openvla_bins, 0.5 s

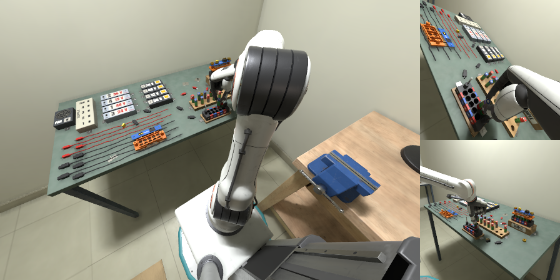R 48 -231 775, -3 58 81, -86 -43 27, 4, tips 21 47 176, 23 82 178, 10 64 89, -14 60 79, -31 59 72. Base. Camera 589, 0 -60 -80

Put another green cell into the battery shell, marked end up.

128 134 135 128 128 128 0 128 128 128 128 129 128 128 128 128 128 128 128 128 128 128 128 128 128
